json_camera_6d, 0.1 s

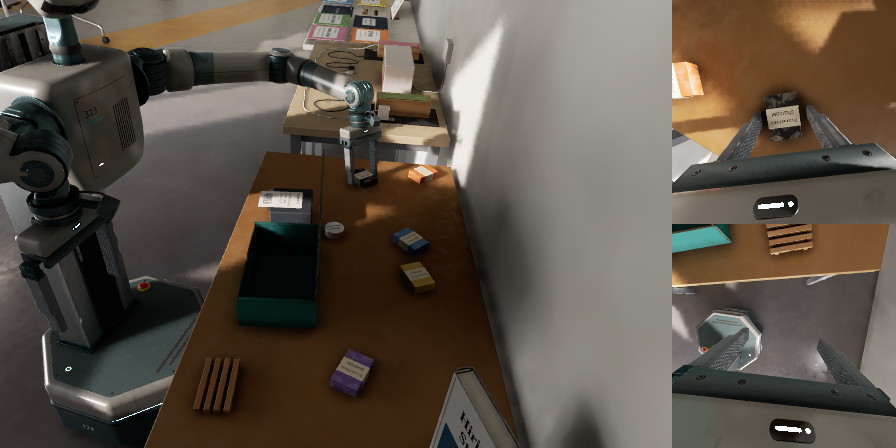R -423 120 815, -6 80 59, -29 55 -78, 128. L 85 -150 1520, 7 89 45, -79 32 -52, 83. Base. Camera 787, 5 -81 -59
{"right": {"position": [-0.423, 0.120, 0.815], "rotation": [0.957, 0.213, -0.198, -0.285, 0.555, -0.782], "gripper": 0.128}, "left": {"position": [0.085, -0.150, 1.520], "rotation": [0.607, 0.319, -0.728, -0.792, 0.323, -0.518], "gripper": 0.083}, "base": [0.000, 0.000, 0.000]}

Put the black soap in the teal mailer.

{"right": {"position": [-0.423, 0.120, 0.815], "rotation": [0.957, 0.212, -0.199, -0.285, 0.554, -0.782], "gripper": 0.128}, "left": {"position": [0.085, -0.149, 1.520], "rotation": [0.607, 0.318, -0.728, -0.792, 0.324, -0.518], "gripper": 0.049}, "base": [0.000, 0.000, 0.000]}
